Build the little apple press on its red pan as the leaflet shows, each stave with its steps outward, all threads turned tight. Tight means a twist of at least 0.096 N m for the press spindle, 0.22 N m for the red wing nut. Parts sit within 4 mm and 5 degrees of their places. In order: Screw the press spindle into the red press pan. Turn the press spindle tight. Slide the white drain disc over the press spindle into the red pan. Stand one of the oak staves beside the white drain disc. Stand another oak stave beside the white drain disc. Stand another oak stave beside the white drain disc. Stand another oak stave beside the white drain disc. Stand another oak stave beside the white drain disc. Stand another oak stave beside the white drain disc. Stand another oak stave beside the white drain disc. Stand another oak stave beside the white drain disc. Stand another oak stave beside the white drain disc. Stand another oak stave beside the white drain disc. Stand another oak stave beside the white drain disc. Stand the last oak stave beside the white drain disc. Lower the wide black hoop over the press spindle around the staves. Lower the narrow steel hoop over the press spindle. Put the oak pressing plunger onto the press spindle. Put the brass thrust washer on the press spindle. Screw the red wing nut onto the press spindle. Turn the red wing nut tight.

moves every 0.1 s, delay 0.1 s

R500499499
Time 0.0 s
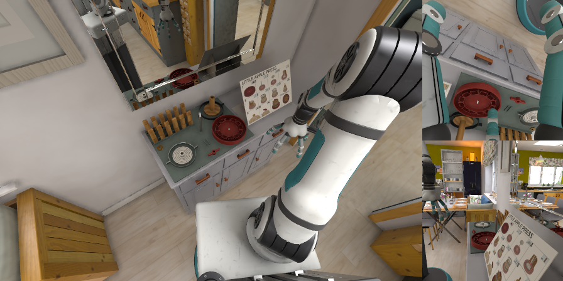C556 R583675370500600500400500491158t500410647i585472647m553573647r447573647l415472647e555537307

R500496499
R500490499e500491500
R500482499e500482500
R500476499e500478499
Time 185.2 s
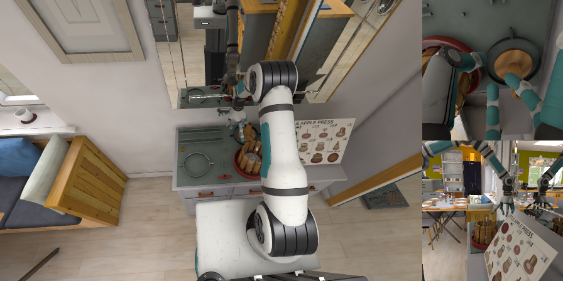C556 R528707420502600498575500566036t500474647i612463630m515521647r485521646l387463629e532575347

R493522522501462502500
R496528515501463501500
R498533510501464501500
R499540505501465501500
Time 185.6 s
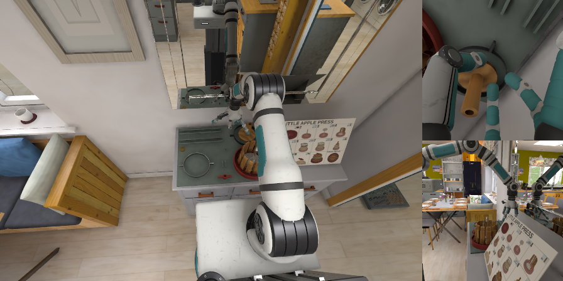C556 R526720428501600499527501596036t500474647i612463630m515521647r485521646l387463629e531589352

R500544502501467501500
R501539500501478501500
R501529499501491501500
R501515499501498500500
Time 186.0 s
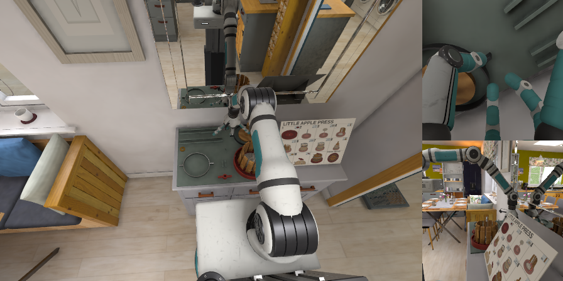C556 R526737429500600499494501600036t500474647i612463630m515521647r485521646l387463629e531603355

hold
hold
hold
Rt500510500i504499496m496494500r504494500l498499498
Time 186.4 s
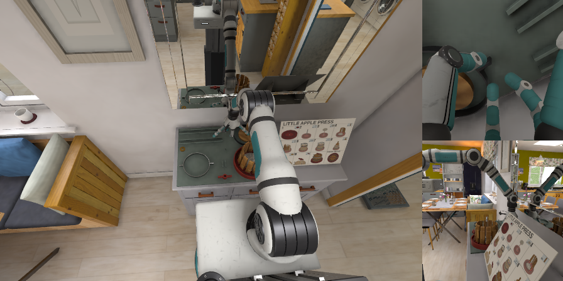C556 R526738429500600500494500600036t500474647i612463630m515521647r485521646l387463629e531604355

hold
Rm496494500r504494500l498499497
Ri502499498m496494500r504494500l498499497
Rm495494500r504494500l499500499
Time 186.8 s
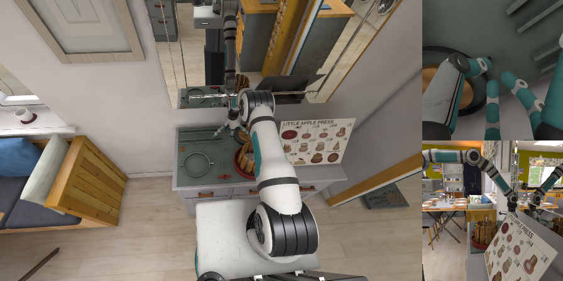C556 R526738429500600500494500600019t500484647i616462626m511514647r489515647l386462627e531604355

Rl503501502
Ri501500499r502497500
hold
hold
R503507497
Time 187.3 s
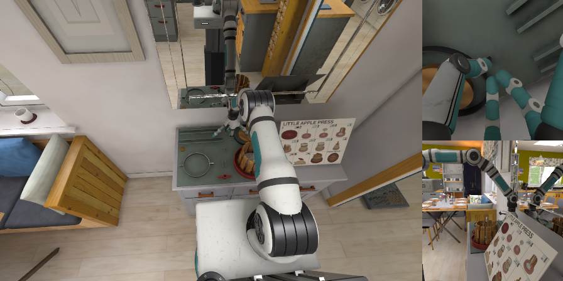C556 R526738429500600500494500600012t500484647i617462625m507510647r492510647l389464630e531604355

R505515496
R504516497
R503512499
R502508499
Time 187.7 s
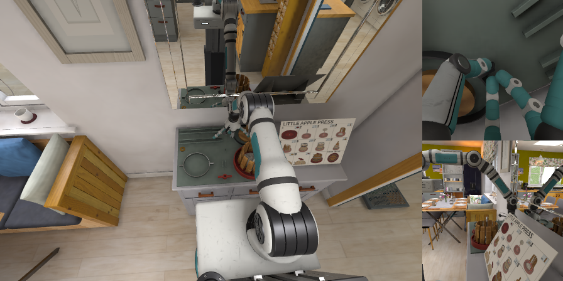C556 R527744428500600500494500600012t500484647i617462625m507510647r492510647l390464630e532609356

R502505499
R502502499
R503500499r501499500
R502500499500501500500r500499500
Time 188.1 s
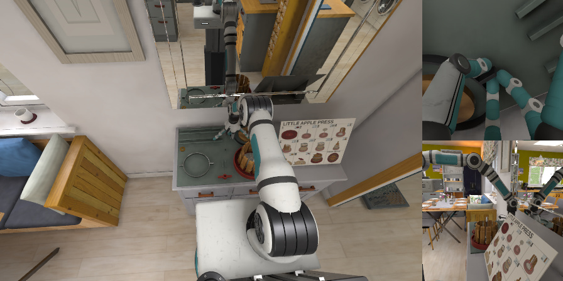C556 R527746428500600500494500600011t500484647i617462625m507510647r493510647l390464630e532611356

hold
Rr498499499
hold
Rt500511498m494492495
Rt500519491m491488491r504494498
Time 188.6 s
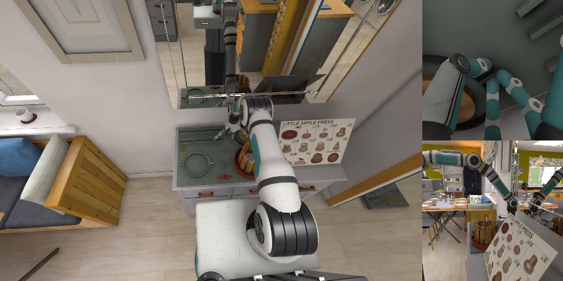C556 R528746428500600500494500600010t500484647i617462625m507509647r493509646l390464630e532611356

Rt500520490m491489491r509488491
Rt500523485m490488490
hold
Rt500521486
R501499499
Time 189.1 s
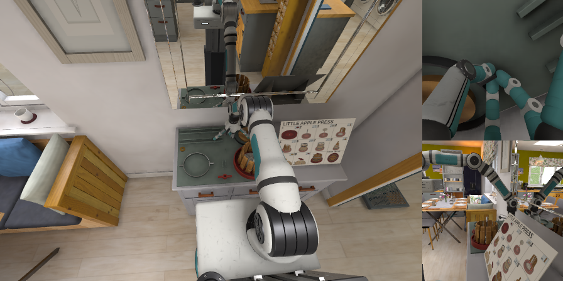C556 R528746428500600500494500600003t500492646i617462625m505508646r494509646l390464630e532611356

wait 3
R501496499
R502491499500500499500
R502485498500500497500
R502480496500500496500
R504473495501500495500
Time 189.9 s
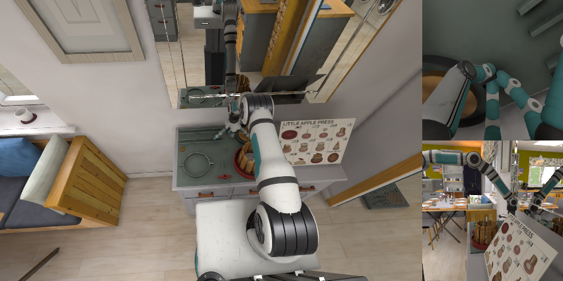C556 R528742427503600500494500600003t500492646i617462625m505508646r494509646l390464630e531605355

R507468495501500493500
R511463497500500491500
R515461499500500493500
R520461501499500504500
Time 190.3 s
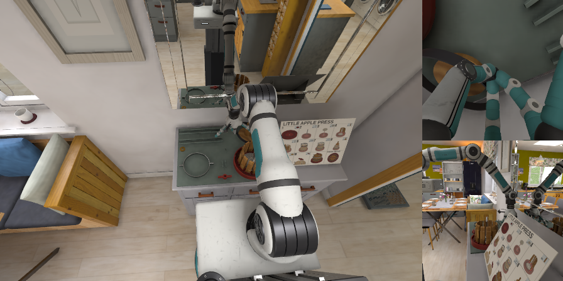C556 R532728426514599501494500600003t500493645i617462625m505509646r494509646l390464630e530592353

R525464500498500516500
R529467500498500521500
R530470501499500521500
R529474501499500520500
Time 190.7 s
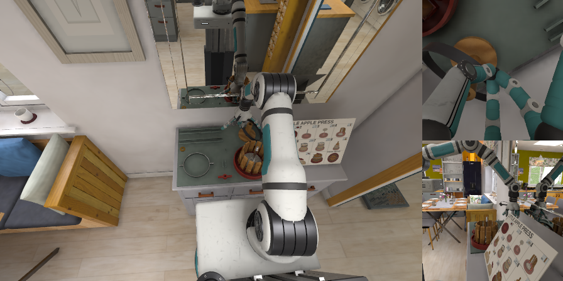C556 R542713427491600499494500600003t500493645i617462625m505509646r494509646l390464630e544583350

R528477502499500519500
R527481501499500517500
R525484501500500515500
R524482501500500512500
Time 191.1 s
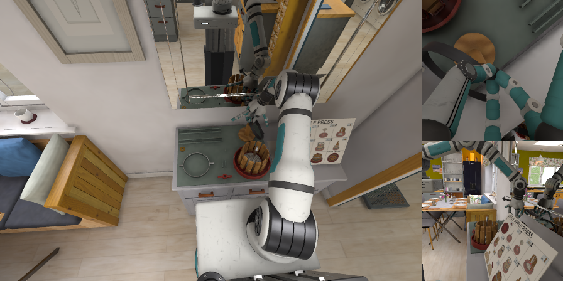C556 R553704428465594498494500600003t500493645i617462625m505509646r494509646l390464630e557585348

R524479500499500509500
R520478500499500508500
R515482499500500506500
R509491499500500503500
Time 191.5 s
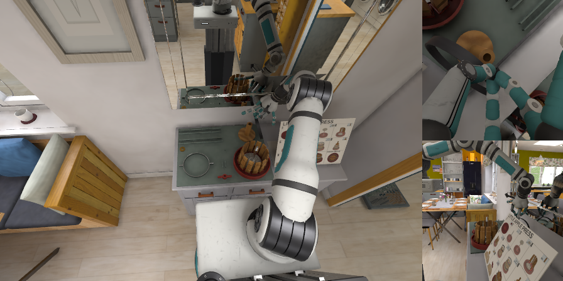C556 R562695428452587497494500600003t500493645i617462625m505509646r493509646l390464630e564587347

R505500499500500501500
R503508499
R502510499
R502506499
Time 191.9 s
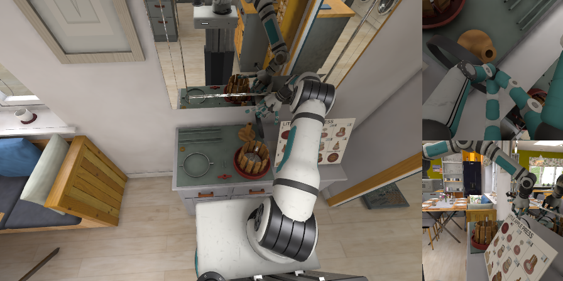C556 R564696428450586497494500600003t500493645i617462625m505509646r494509646l390464630e566590347

R501504498
R498496498
R496487498
R497475499
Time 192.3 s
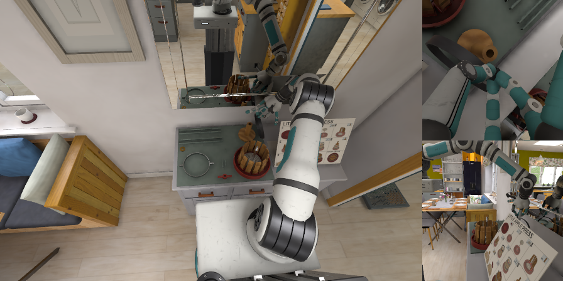C556 R564696428450586497494500600003t500493645i617462625m505509646r493510646l390464630e565588347

R499467498
R500462498
R500458497
R499459495
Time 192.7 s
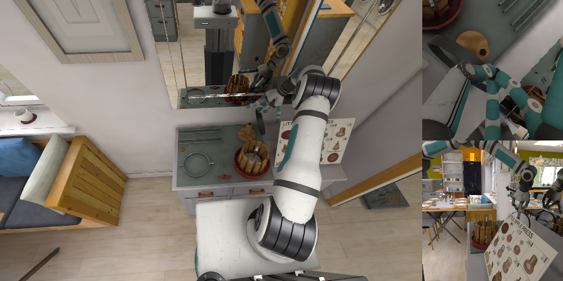C556 R563681428450587497494500600003t500493645i617462625m505509646r493510646l390464630e564578344

R499463491
R500469486
R500473482500499500500
R499477478
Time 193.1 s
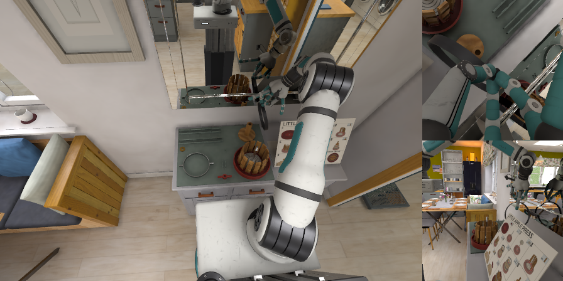C556 R563667424450587497494500600003t500493645i617462625m505509646r493510646l390464630e563567338

R499481474
R499485468
R499488462
R500488453
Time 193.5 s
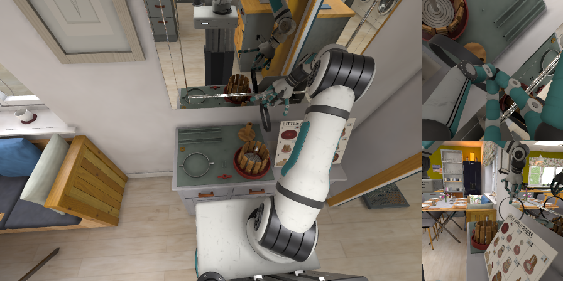C556 R563660412450587497494499600003t500493645i617462625m505509646r493510646l390464630e561555328

R499488445499499500500
R498488444
R499489448
R499491459
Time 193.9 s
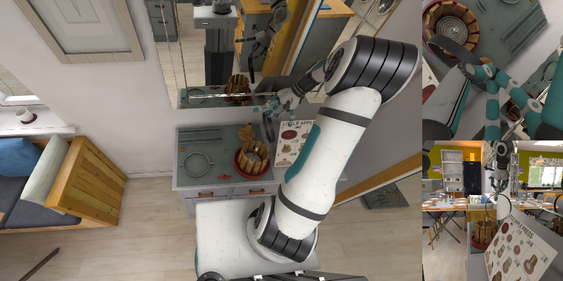C556 R562655389450587497493499600003t500493645i617462625m505509646r493510646l390464630e558541313

R500494472
R500497486
R500498495500499500500
hold
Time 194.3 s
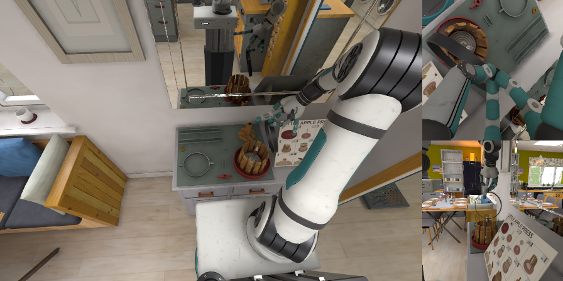C556 R562653379450587497493500600003t500493645i617462625m505509646r493510646l390464630e557538308

hold
hold
hold
hold
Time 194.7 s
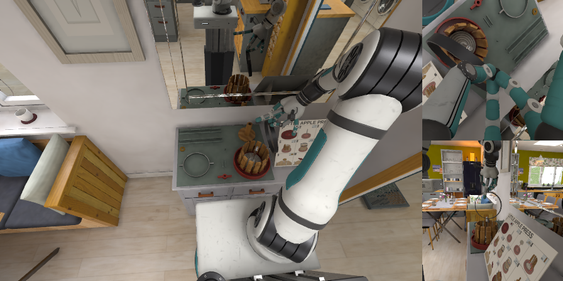C556 R562653379450586496492500600003t500493645i617462625m505509646r493510646l390464630e557538308

R500499498
hold
hold
hold
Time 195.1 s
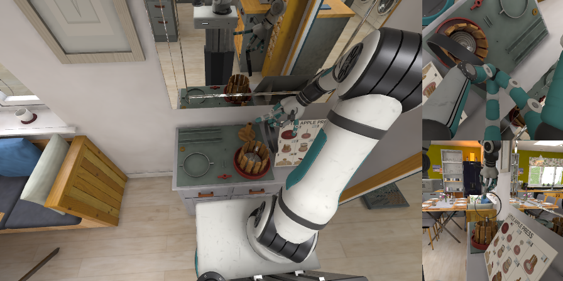C556 R562653379450586496492500600003t500493645i617462625m505509646r493510646l390464630e557538308

R507499498501501500500
R514501498
R517504497502502500500
R516507498502502500500
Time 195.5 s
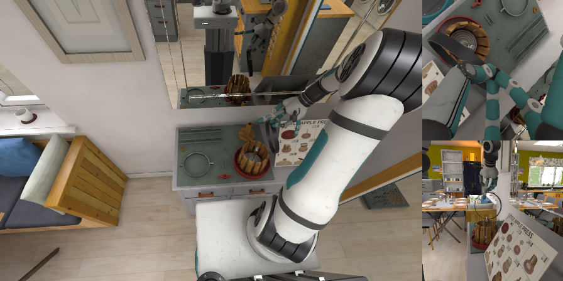C556 R566654378450586498493499600003t500493645i617462625m505509646r493510646l390464630e559539308

R515510498502502500500
R514514498502501500500
R509522498502501500500
R503529499
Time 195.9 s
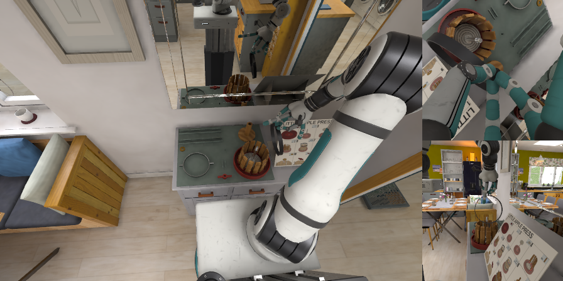C556 R572660378449586502496496600003t500493645i617462625m505509646r493510646l390464630e563542311

R498532498500500499500
R495531498
R493529498
R489525497
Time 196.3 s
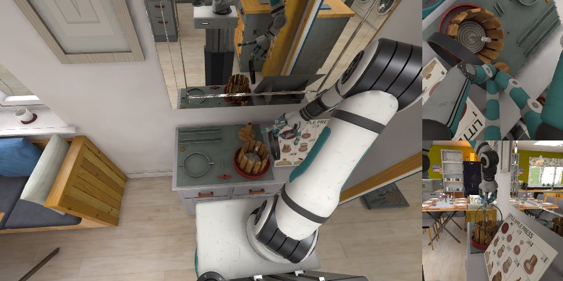C556 R571675378449586502496495600003t500493645i617462625m505509646r493510646l390464630e567548317

R480519497
R471513497
R471510496501499499500
R475508496
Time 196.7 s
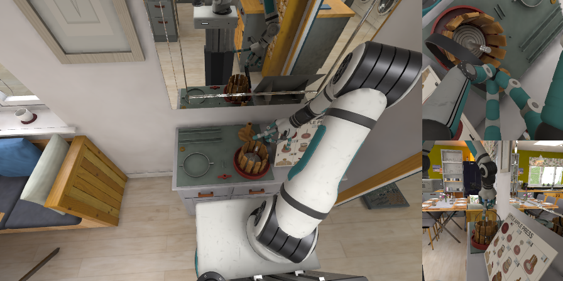C556 R561683377450586502496495600003t500493645i617462625m505509646r493510646l390464630e563549320

R478508497501499500500
R479509497
R480510498
R481511498501499500500
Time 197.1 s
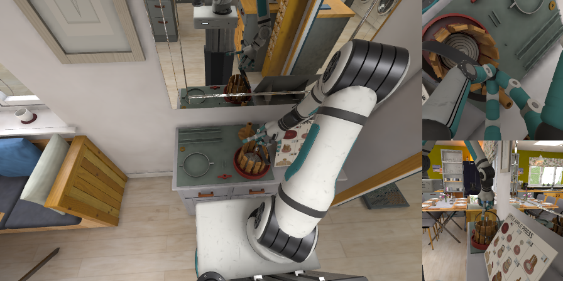C556 R552688376450587502494494600003t500493645i617462625m505509646r493510646l390464630e560549323

R481511497501499495500
R481511497501500489500
R482511497501500487500
R484511497501500487500
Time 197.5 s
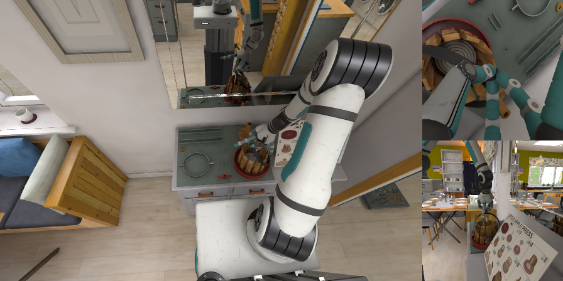C556 R544694376460592503493494600003t500493645i617462625m505510646r493510646l390464630e553548324

R486511498501500488500
R488510498501500490500
R493505499501500494500
R498501499
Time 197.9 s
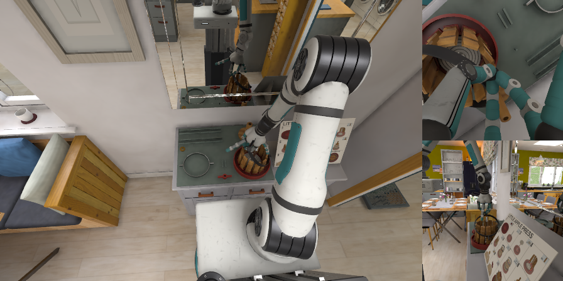C556 R539699375476597504492494599003t500493645i617462625m505510646r493510646l390464630e546548326

hold
hold
R498499500500500500500
R494500501500499498500
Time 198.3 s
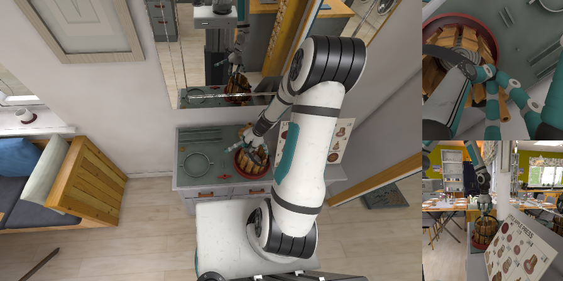C556 R538699375477597504492494599003t500493645i617462625m505510646r493510646l390464630e546548326

R491505500500499494500
R488511498500500490500
R487516497500500488500
R487518498501500487500
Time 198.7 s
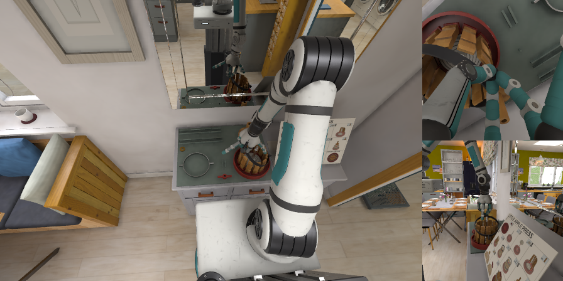C556 R535704376488599504491495599003t500493645i617462625m504510646r493509646l390464630e539550329

R489518499501500488500
R491517499501500489500
R493517499501500490500
R493518499502500491500
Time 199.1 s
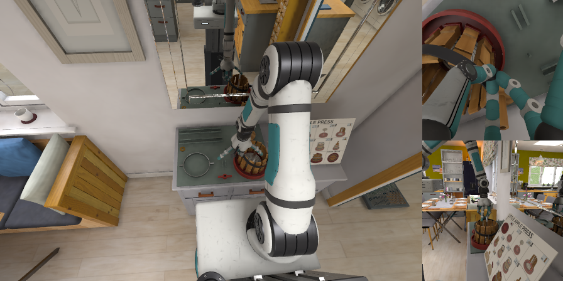C556 R531712375506600505490496599003t500493645i617462625m505510646r493509646l390464630e530556334

R495514499502500493500
R497508499501500496500
R499504500
hold
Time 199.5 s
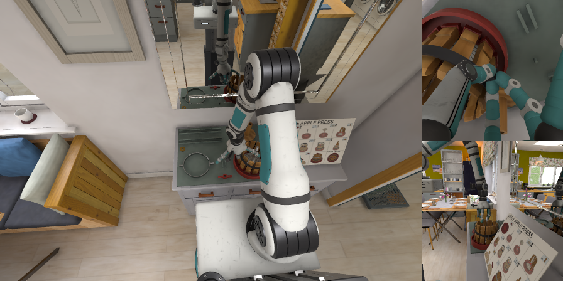C556 R530718375515599506489496599003t500493645i617462625m505510646r493509646l390464630e526560337

hold
R501497499501500500500
R503492499504502503500
R505487499508504507500
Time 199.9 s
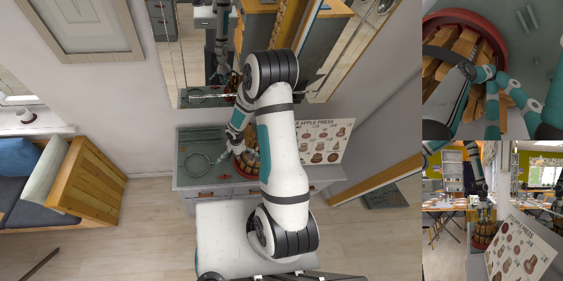C556 R530717375515599507489494599003t500493645i617462625m505510646r493510646l390464630e527559336

R507484499510504508500
R506487497507503507500
R504491497502501505500
R503493499500500504500
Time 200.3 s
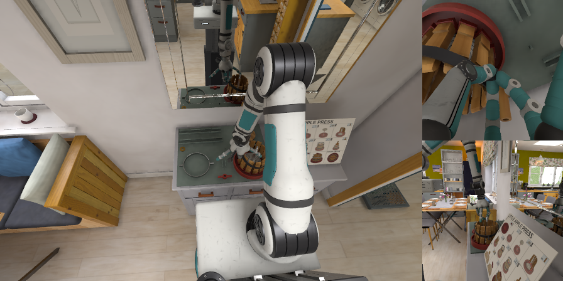C556 R532712375506598517496483598003t500494645i617462625m505510646r493510646l390464630e531553332

R502494500500500503500
R501495500500500503500
R501496500
R500496500500500502500
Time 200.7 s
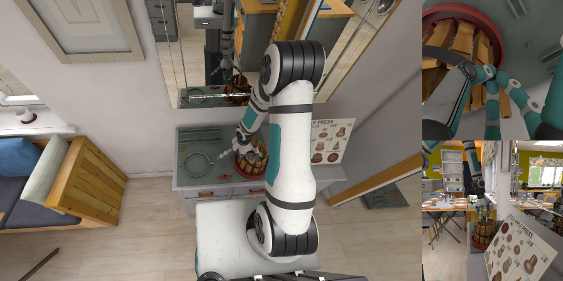C556 R532710375502598517496483598003t500494645i617462625m505510646r493510646l390464630e533552330

hold
hold
R499499499
hold
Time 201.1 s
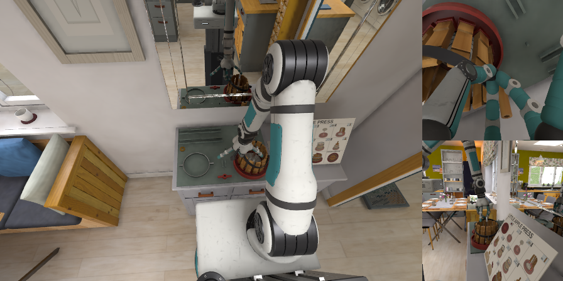C556 R533710376501599517497483598003t500493645i617462625m505510646r493510646l390464630e534552330

hold
R497501499498498499500
R495504499495496497500
R493507500493496496500
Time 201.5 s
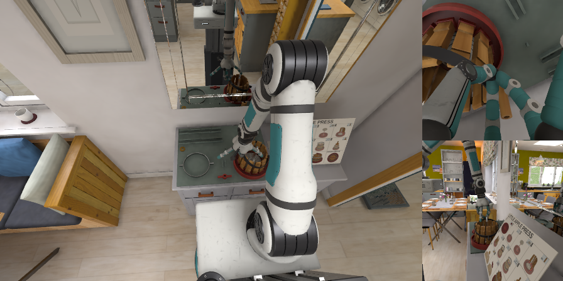C556 R532710376502599515494485599003t500493645i617462625m505510646r493510646l390464630e533553332

R493509500494497495500
R493510499496498494500
R493509499497499494500
R495507499499500494500
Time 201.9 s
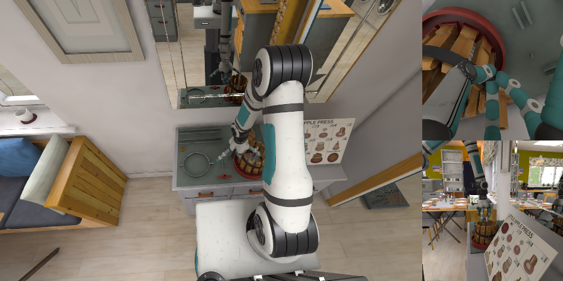C556 R530715375510599507490494599004t500493645i617462625m504510646r493510646l390464630e528558335

R496506498500500495500
R497504498
R498501499
hold
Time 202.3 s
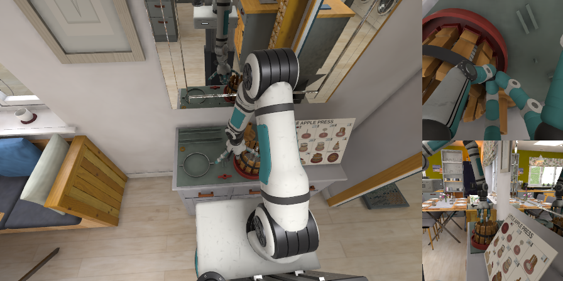C556 R529718375515599506489495599004t500493645i617462625m504510646r493510646l390464630e526560337

R498499499
hold
hold
R499504499
R500509499
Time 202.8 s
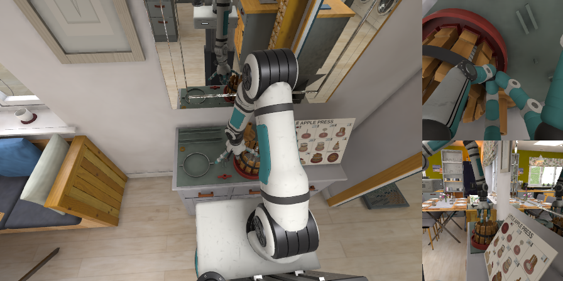C556 R529719375515599506489495599003t500493645i617462625m504510646r493510646l390464630e525561337

R500513499
R500516499
R500516499
R499515499
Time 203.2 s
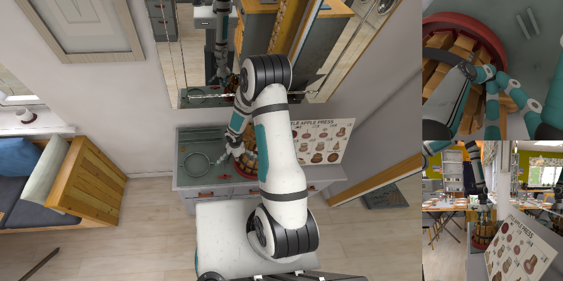C556 R529726375515599506489495599003t500494645i617462625m505510646r493510646l390464630e525566341

R499512499
R500510499
R501506499
R502503498
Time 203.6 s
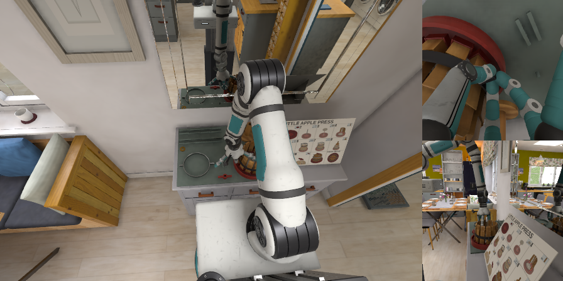C556 R529730375515599506489495599003t500494645i617462625m505510646r493510646l390464630e524570343

hold
R501500499
hold
hold
R500499498t500514490m493489492r507490493
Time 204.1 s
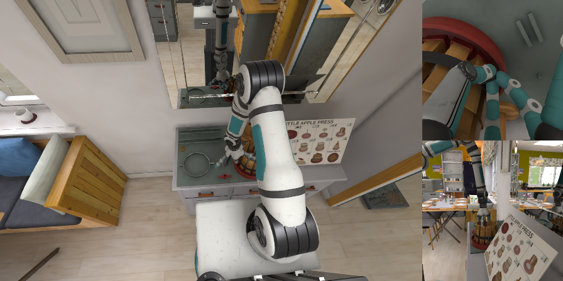C556 R529731375515599506489495599003t500494645i617462625m505510646r493510646l390464630e524571344

Rt500505497m498496498r502497498l499500500
R499499499t500499500m501500500r499500500l500499500
R499499499m501500500r499500500l501500500
Rt500500499m501501499r499500499
